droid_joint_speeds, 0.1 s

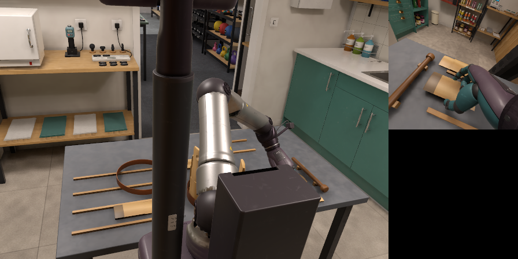R joints 16 62 -41 76 -3 66 145, 373 -442 23, 1 -35 -93, -100 -1 0, 33, tips 15 15 124, 15 84 125, 6 43 64, -9 41 57, -21 41 52. Torso joints 670. Base. Camera -422 251 729, 83 -30 -47, -31 -95 7

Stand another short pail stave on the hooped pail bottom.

[-0.18, -0.24, -0.17, -0.05, -0.40, 0.33, -0.50, 0.80, 0.000, 0.000, 0.000, 0.000, 0.000, 0.000, 0.000, 0.010, -0.015, -0.010, 0.007, -0.003, 0.000, 0.000, 0.000, 0.000, 0.000, 0.000, 0.00]
